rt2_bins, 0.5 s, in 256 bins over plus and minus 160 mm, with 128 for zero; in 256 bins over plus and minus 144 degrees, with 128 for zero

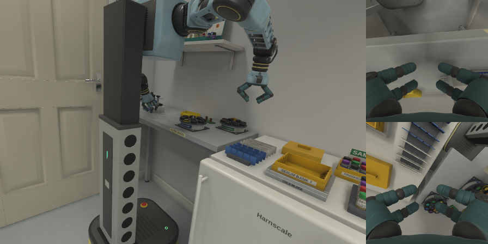R 270 -421 1049, 15 9 -99, -50 87 0, 30, tips 18 -23 109, 19 23 109, -19 22 109, -19 -23 109. L 214 208 875, 44 -5 -90, 10 100 0, 34, tips 19 25 110, 19 -25 109, -19 -24 109, -19 24 109. Base. Camera -475 -759 1130, 69 68 -25, 71 -69 11

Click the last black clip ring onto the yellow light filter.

0 128 128 128 128 128 128 186 128 128 128 128 128 128 128 128 128 128 128 128 125 217 133 128 129 126 177 128 128 128 128 128 128 128 128 128 128 128 128 128 128 128
